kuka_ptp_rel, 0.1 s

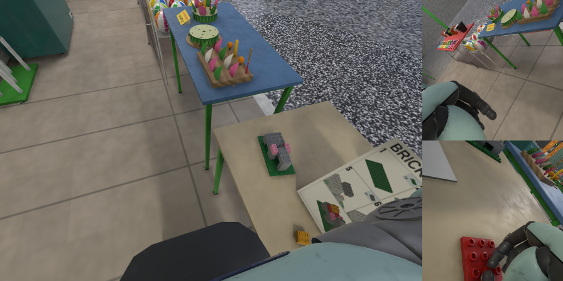R joints 22 84 -106 37 16 81 26, 203 -707 5, 1 0 -100, 88 47 1, 0, tips 15 29 90, 16 47 91, 5 37 59. L joints 146 131 -109 127 133 -97 39, 331 396 410, 0 0 -100, -96 29 0, 28, tips 13 -11 104, 13 -67 105, 5 -37 62. Torso joints 269. Base. Camera 113 -22 605, 53 -19 -83, -29 -96 3

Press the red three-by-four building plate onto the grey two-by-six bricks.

L: GRIP(28.0)
